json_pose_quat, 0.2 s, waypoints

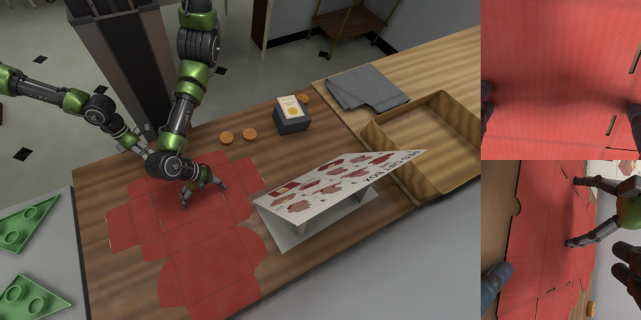R 266 -66 63, 79 43 -43, 38 20 90, 97, tips 0 -56 146, 12 57 147, -12 57 147. L 416 48 17, 14 -2 -99, -1 100 -2, 126, tips 0 75 145, 12 -74 147, -12 -74 147. Base. Camera 680 41 736, -41 22 -88, 41 91 3
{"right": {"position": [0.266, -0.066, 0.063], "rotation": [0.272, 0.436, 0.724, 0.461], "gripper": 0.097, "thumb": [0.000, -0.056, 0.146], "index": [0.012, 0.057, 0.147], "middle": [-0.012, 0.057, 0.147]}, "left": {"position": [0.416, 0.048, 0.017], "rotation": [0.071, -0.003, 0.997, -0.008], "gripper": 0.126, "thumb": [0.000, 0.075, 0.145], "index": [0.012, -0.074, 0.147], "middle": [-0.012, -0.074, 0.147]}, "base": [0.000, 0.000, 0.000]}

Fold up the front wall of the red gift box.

{"right": {"position": [0.264, -0.071, 0.067], "rotation": [0.302, 0.416, 0.696, 0.501], "gripper": 0.106, "thumb": [0.000, -0.066, 0.145]}, "left": {"position": [0.414, 0.050, 0.003], "rotation": [0.069, -0.002, 0.998, -0.005], "gripper": 0.117, "thumb": [0.000, 0.053, 0.152], "index": [0.012, -0.039, 0.153]}}
